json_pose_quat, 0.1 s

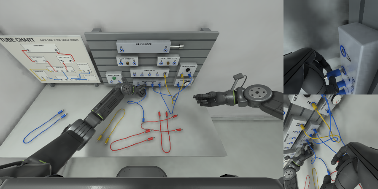R 428 -243 220, 5 100 -7, 51 -9 -85, 15, tips 14 20 90, 14 58 91, 5 36 62, -8 34 55, -18 32 50. L 627 -37 62, 53 -85 -1, 3 0 100, 1, tips 14 -29 90, 15 -48 91, 5 -37 53, -9 -35 47, -18 -35 43. Base. Head 0 52. Camera 128 -2 613, 62 0 -78, 0 -100 0
{"right": {"position": [0.428, -0.243, 0.220], "rotation": [0.652, -0.710, -0.178, -0.198], "gripper": 0.015, "thumb": [0.014, 0.020, 0.090], "index": [0.014, 0.058, 0.091], "middle": [0.005, 0.036, 0.062], "ring": [-0.008, 0.034, 0.055], "little": [-0.018, 0.032, 0.050]}, "left": {"position": [0.627, -0.037, 0.062], "rotation": [0.678, 0.682, 0.206, 0.184], "gripper": 0.001, "thumb": [0.014, -0.029, 0.090], "index": [0.015, -0.048, 0.091], "middle": [0.005, -0.037, 0.053], "ring": [-0.009, -0.035, 0.047], "little": [-0.018, -0.035, 0.043]}, "base": [0.000, 0.000, 0.000], "head": [-0.001, 0.900]}

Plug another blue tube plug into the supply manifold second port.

{"right": {"ring": [-0.009, 0.034, 0.055], "little": [-0.018, 0.032, 0.049]}, "left": {"position": [0.628, -0.035, 0.062], "rotation": [0.678, 0.681, 0.206, 0.184], "gripper": 0.000, "thumb": [0.017, -0.048, 0.079], "index": [0.019, -0.030, 0.079], "ring": [-0.009, -0.036, 0.047], "little": [-0.018, -0.035, 0.042]}, "head": [-0.002, 0.897]}
